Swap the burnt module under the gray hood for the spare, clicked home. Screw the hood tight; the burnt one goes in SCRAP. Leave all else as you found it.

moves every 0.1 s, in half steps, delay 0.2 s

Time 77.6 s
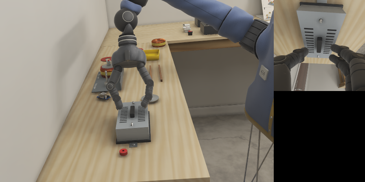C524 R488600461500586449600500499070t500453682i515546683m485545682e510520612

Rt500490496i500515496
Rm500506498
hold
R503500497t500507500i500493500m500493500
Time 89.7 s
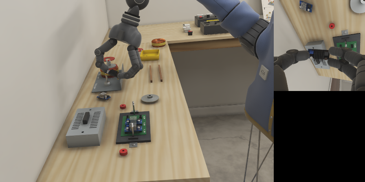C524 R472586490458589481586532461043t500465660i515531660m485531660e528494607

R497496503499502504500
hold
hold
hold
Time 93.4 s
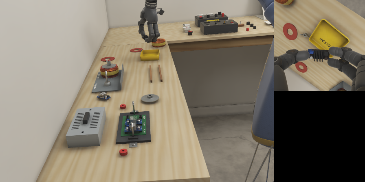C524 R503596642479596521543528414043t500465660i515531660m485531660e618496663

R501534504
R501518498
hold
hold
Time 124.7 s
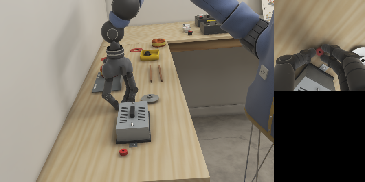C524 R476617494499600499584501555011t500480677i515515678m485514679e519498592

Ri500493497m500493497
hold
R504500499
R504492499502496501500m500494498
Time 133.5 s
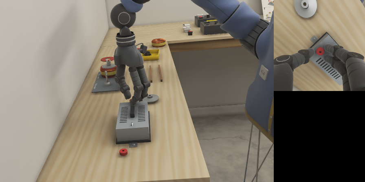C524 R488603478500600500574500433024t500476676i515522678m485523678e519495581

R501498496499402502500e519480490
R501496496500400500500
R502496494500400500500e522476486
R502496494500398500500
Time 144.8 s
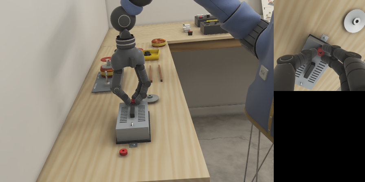C524 R487605477499600500594501534009t500484676i515516677m485515678e520493580

R504498501500600500500e480526510
R506500502501600498500
R506500502501602498500e480526508
R506498500500600500500
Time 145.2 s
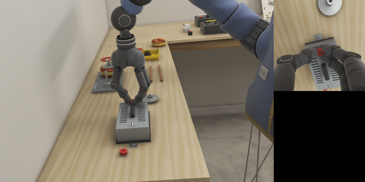C524 R487605478499600499592501462009t500483676i515515677m485514677e517498582

R508498501500600500500
R506500500501600498500e481524506
R509500499501602498500
R510500497503602499500
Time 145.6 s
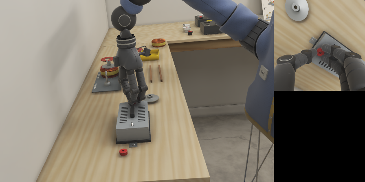C524 R488605478499600499544499410009t500483676i515515677m485514678e513503584

R509500499500600500500e484524503
R508500496500596500500e497506503
R508498496500594500500e497504501
R508498496501588498500t500504499i500497500m500496499e505494498
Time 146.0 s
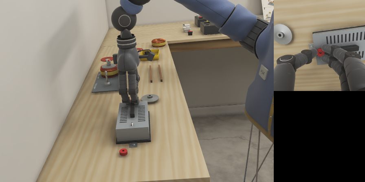C524 R488605478500600499472499404009t500484676i515515677m485515678e510507585

R506498496500580500500t500499500i500499500m500499500
R506494496500542500500t500498500i500501500m500501500
R503492497500486500500t500497500i500502499m500502499
R503490499500436500500t500496500i500504499m500502499e511486500
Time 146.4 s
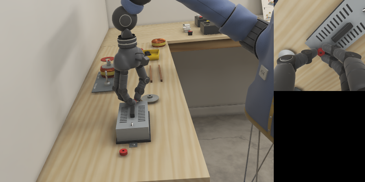C524 R489605478500600499424499435010t500484676i515516678m485516678e511505584

R503490499500412500500t500496500m500503500e515478499
R500490500500402500500i500502500m500503500e515478499
R497494501500398500500t500498500i500502501m500503500e513482498
R498498499500400500500t500498500
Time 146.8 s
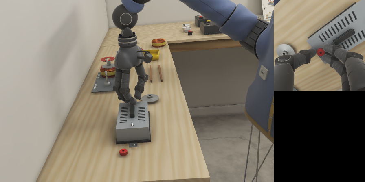C524 R489603478500600499443499418017t500479676i515519677m485519678e513503584

R499498497500400500500i500502501e515482495
R499498497500400500500
R499496497500400500500e517478493
R499496496499398502500
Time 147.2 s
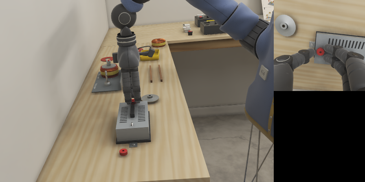C524 R488603478500600499513499401022t500477676i515521678m485522678e516499583

R501498496499400502500e515478493
R501498496500400500500i500501500
R499498497500400500500e519478490
R499496496500398500500
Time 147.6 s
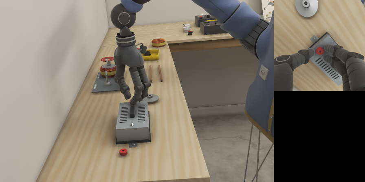C524 R488603478499600500576500435023t500477676i515522678m485522678e520494581

R501496496499400502500
R504496495500400500500e520478490
R503498497500400500500
R504496495500398500500e524476487
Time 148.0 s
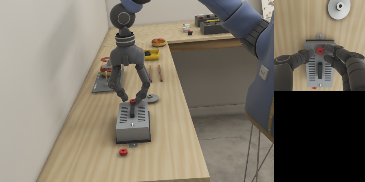C524 R487603477499600500600501503023t500477676i515523678m485522678e524489578

R504498495499394502500
R503496497499396502500e525474488
R505498498500394500500
R505496498500394500500e526476486
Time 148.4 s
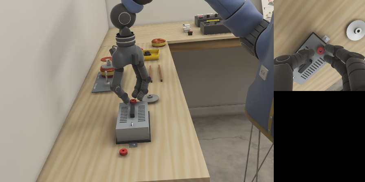C524 R488603477499600500572501570023t500477676i515523678m485522678e529483575

R505498498500396500500
R504496499500394500500e528476487
R506498500500394500500
R504498499498394499500e529478485
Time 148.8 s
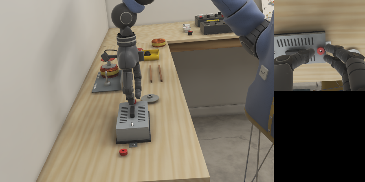C524 R488603476499600500504500600023t500477676i515523678m485522678e535478572

R504502499498394499500
R504502501499394502500
R504504501499396502500
R504504501500404500500t500504500i500496500m500496500e508492490
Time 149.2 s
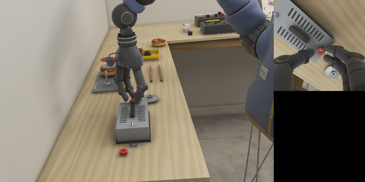C524 R489603477500600499433500574023t500477676i515523678m485522678e542473568

R504504501500416500500e478514514
R502502501500440500500i500496500m500496500e466524524
R502500501500472500500t500504500i500495500m500496500
R503498499m500496500
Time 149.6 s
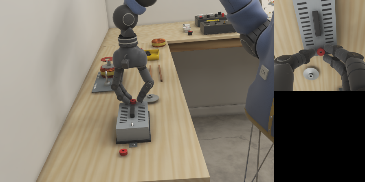C524 R489605477499600499401500513018t500479676i515520678m485520678e544471567

Rt500504500i500495500m500496500
Rt500498500i500500499m500499500
Rt500502499i500497499m500498499
R503498499500504500500t500506498i500494498m500495498
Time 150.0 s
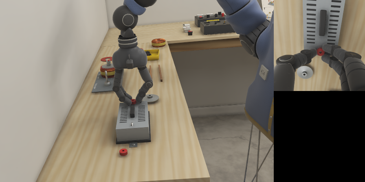C524 R489605477500600499400500501012t500483676i515517678m485516678e542473569

R503498497500528500500
R504498495500558500500
R501498496500582500500t500505498i500494498m500494498
R501498496500598500500t500507497i500493497m500493497
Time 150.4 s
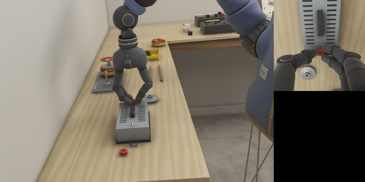C524 R489605477499600499401500514009t500484676i515516678m485516678e541473569

R500498494500604500500t500508497i500492497
R500498494500606500500m500494498e469526510
R499498496500606500500
R499498496502604501500
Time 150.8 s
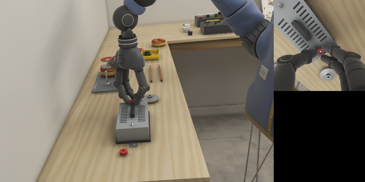C524 R489605477499600499434500575008t500484676i515515678m485514677e534479573

R499500497501604498500e470530508
R499500497500606500500
R500498500500606500500
R500500500500606500500e471530509
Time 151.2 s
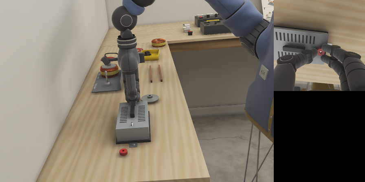C524 R488605476499600499495501600008t500484676i515515678m485514677e529484576

R500500500501604498500
R502500501503602499500
R502500501502600501500e476526507
R502500501502600501500
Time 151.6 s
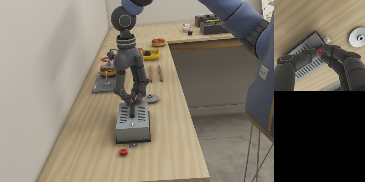C524 R488605477499600499573501569008t500484676i515515678m485514677e523489579

R504500501500602500500e478526509
R504500501501602498500
R504500501501600498500e480526510
R504500501500600500500
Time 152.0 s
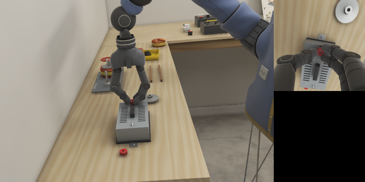C524 R487605477499600499600501503008t500484676i515515678m485513677e519495581

R506500502502600501500
R506500502503602499500e479526505
R506500500501602498500
R508500501500600500500e482524509
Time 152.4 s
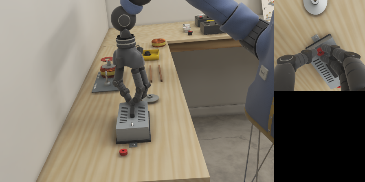C524 R487605478499600500576500435008t500483676i515514678m485513677e515500583

R508500501500600500500m500496499e485522507
R509500499501602498500e483524505
R509500499501602498500e483526505
R510500497501598498500e491514501
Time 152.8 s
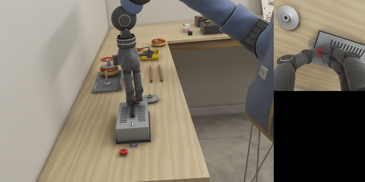C524 R488605478499600499513499401008t500484676i515514678m485514677e512504584

R508500496500596500500e505492498
R508500496500592500500i500494498e505492498
R508498496500586500500t500503499i500497499m500498499e505494498
R506498496501576498500t500499500i500501500m500501500
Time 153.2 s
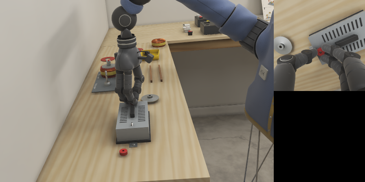C524 R488605478499600499445499417008t500484676i515515678m485514678e511505585

R506494496500532500500t500498500i500501500m500502500e500498500
R503492497500474500500t500497500i500503500m500502500
R503488499500430500500t500496500i500504500m500503500e513482498
R500492500500408500500t500495500i500505500m500506500e515480499
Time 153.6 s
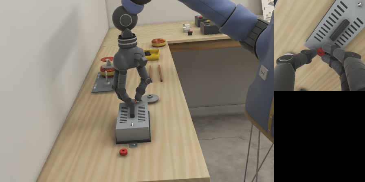C524 R489604478499600499419499442011t500483676i515516678m485517678e512504584

R500492500500400500500t500496500i500504500m500506500e518478498
R500494500500398500500t500497500i500503500m500504500e516480497
R499498497500398500500m500501500
R498498499500398500500e515480495
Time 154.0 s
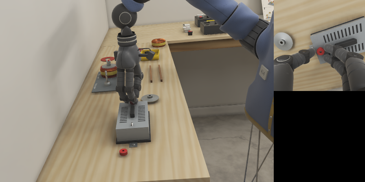C524 R489603478500600499471499404022t500478676i515521678m485522678e515499583

R499498497500400500500
R499496497499400502500e518478491
R499496496499400502500
R501496498500402500500e518478491
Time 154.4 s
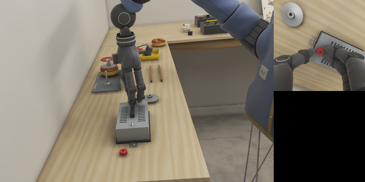C524 R488603478500600500535500406023t500476676i515522678m485523678e519495582

R501498496500400500500
R499498496500400500500e519478488
R501498496500398500500
R501496496500398500500e524476487
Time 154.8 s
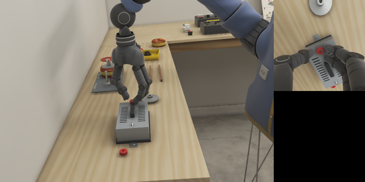C524 R488603478500600500592500461023t500476676i515522678m485523678e523490579

R504498495499396502500
R504496495499396502500e524476487
R504496495500394500500
R503496497500394500500e524476485
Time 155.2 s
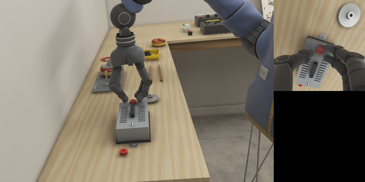C524 R487603477500600500597500525023t500476676i515522678m485523678e528485576

R503498497500396500500
R505498498500394500500e529476485
R505498498498394499500
R505496498497394501500e529476485
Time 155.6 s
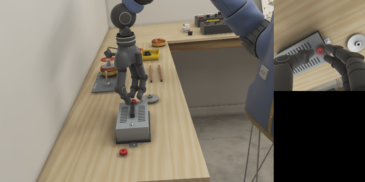C524 R488603477499600500544500590023t500476676i515522678m485523678e534479573

R504496499499394502500
R507498498499394502500
R504500499500396500500e526482480
R504502501500396500500
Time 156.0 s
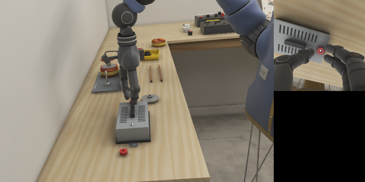C524 R489603477499600499469500595023t500476676i515522678m485523678e541473569

R504504501500396500500
R504504501500394500500t500501501i500498500m500498500
R504504501500404500500t500504500i500495500m500495500e502498494
R504502501500422500500t500504500e474516519
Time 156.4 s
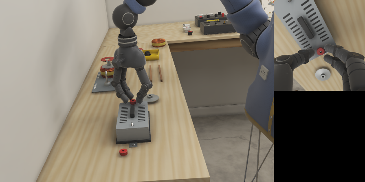C524 R489604477499600499417500556023t500476676i515522678m485523678e547469565

R502502501500452500500t500505500i500495500m500495500e468522525
R500500500500480500500t500504500i500495500m500495500
Rt500504500i500495500m500495500
Rt500499500i500501500m500495500
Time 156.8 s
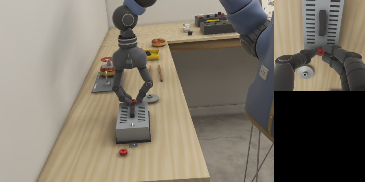C524 R489605477500600499400500502015t500481676i515518678m485518678e545470566

Rt500501500i500499500m500499500
Rt500504498i500496498m500496498
R503498499500510500500t500509497i500493497m500494497
R503498497500538500500t500507498i500494498e464526525
R504498495500566500500t500506498e448538535
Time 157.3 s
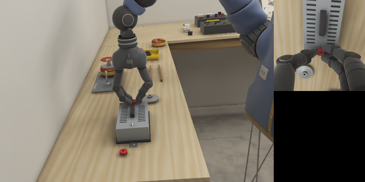C524 R489605477500600499400500501011t500482677i515516678m485515679e544471566

R501500496500588500500i500494498
R502500494500600500500t500507497m500494498
R502500494502606501500t500508497i500493498m500493498
R501500496502606501500e469528510
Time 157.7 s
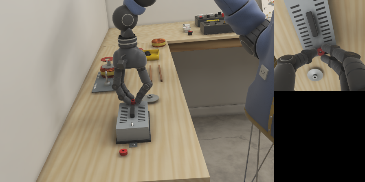C524 R489605477500600499409500542008t500484676i515515678m485514678e537476572

R499500496500606500500t500508497
R499500497500606500500e470528513
R499500497501606498500
R501500498501602498500
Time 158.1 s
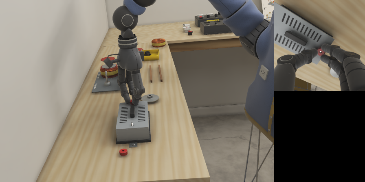C524 R489605477499600499463500593007t500484676i515515678m485514678e531482575

R501502498500600500500e473528510
R500500500502602501500
R502500501502602501500
R502502501500602500500e473530510
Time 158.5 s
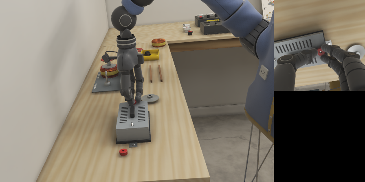C524 R488605477499600499536501593007t500484676i515514678m485514678e525487578

R502500501500598500500
R502500501501594498500e489514502
R502502501501592498500
R504500501502594501500e485516505
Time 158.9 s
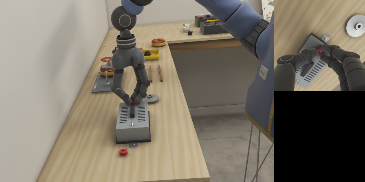C524 R487605477499600499589501545007t500484676i515514678m485513678e521492580

R504502501500598500500
R504502501501600498500e480524508
R504502501501602498500t500507497i500496498m500497498
R506502500503600499500
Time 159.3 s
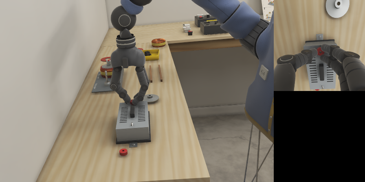C524 R487604477499600500599501487007t500484676i515513678m485513678e518495581

R506502500500600500500e480526508
R506500500500602500500
R509500499500602500500
R507502498501598498500e486518504
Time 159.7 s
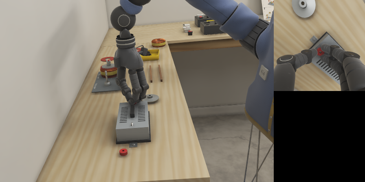C524 R487605478500600500565500424007t500484676i515513677m485514677e515500583

R507500498501588498500e513482494
R507500498500572500500e531460490
R505500498500542500500
Rt500506498m500493498e507492498
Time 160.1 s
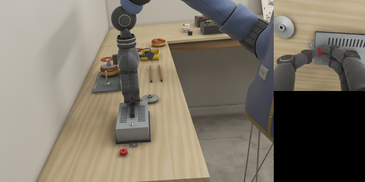C524 R488605478500600499492499400007t500484676i515513677m485515678e514501584

Rt500504499i500499500m500493498
Rt500502500i500501501m500495499
Rm500496499
Rt500501500i500500499m500499500
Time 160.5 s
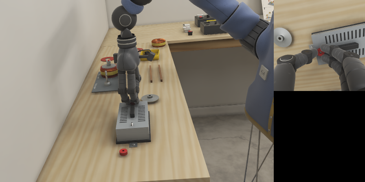C524 R488605478500600499473499404006t500485675i515512677m485515678e517497583

R503500499t500500499m500501500
Rt500498500i500502500m500502500
Rt500497499i500504500m500503499
Rt500495500i500506501m500505500
Rt500494500i500509501m500506500
Rt500496501i500510501m500504500
R503498499502494501500i500505501
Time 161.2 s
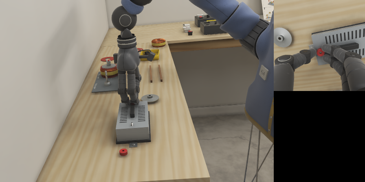C524 R488605478500600499473499404016t500480675i515516677m485520678e517497583

R503494499500468500500t500499501
R501490498500440500500
R499486497499418502500e517478493
R499488497499404502500e523472489
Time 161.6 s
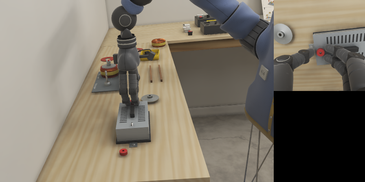C524 R488605478500600499488499401024t500477676i515523678m485523678e518496582

R501492498500400500500e523474489
R499496497500398500500e519478488
R499496496500400500500
R499496496500400500500e520478486
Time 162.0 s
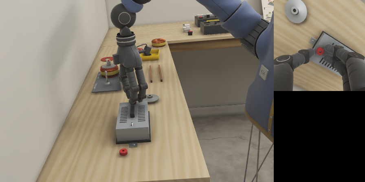C524 R488603478500600500555500416024t500476677i515523678m485523678e522491581

R501496496499398502500
R501498496499400502500e522476486
R501498496499398502500
R502498494500398500500
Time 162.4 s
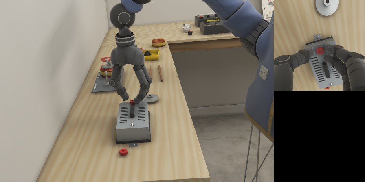C524 R488603478500600500597500475024t500476677i515523678m485523678e527486577

R504498495500396500500e525478483
R503496497500396500500
R505496498499396502500e527474482
R503496497499394502500
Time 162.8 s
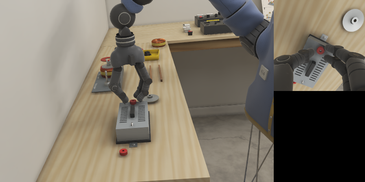C524 R487603477500600500588500548024t500476677i515523678m485523678e532480574

R505498498500394500500e528476480
R505498498500394500500
R505496498500394500500
R505496498499394502500e530478481
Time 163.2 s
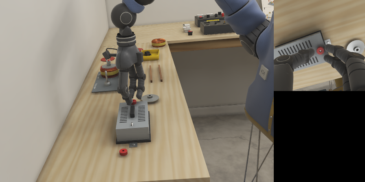C524 R488603477499600500530500595024t500476677i515523678m485523678e539475570

R504498499500394500500
R504498499500394500500e529480476
R504502501500396500500
R504504501500394500500e528482474
